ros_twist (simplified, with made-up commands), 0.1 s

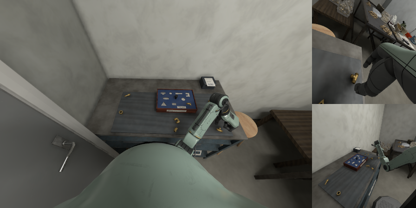R 406 -469 888, -1 -2 -100, -47 -88 2, 35, tips 19 19 148, 20 94 150, 8 52 89, -13 48 80. Base. Camera 104 -3 1544, 60 -2 -80, -3 -100 0

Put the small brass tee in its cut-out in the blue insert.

twist: {linear: {x: -0.005, y: -0.013, z: -0.016}, angular: {x: 0.00, y: 0.00, z: 0.00}}
gripper: {position: 0.035}
thumb: {thumb_x: 0.000, thumb_y: 0.000, thumb_z: 0.000}
index: {index_x: 0.000, index_y: 0.000, index_z: 0.000}
middle: {middle_x: 0.000, middle_y: 0.000, middle_z: 0.000}
ring: {ring_x: 0.000, ring_y: 0.000, ring_z: 0.000}
cmd_vel: {linear: {x: 0.000, y: 0.000}, angular: {z: 0.00}}
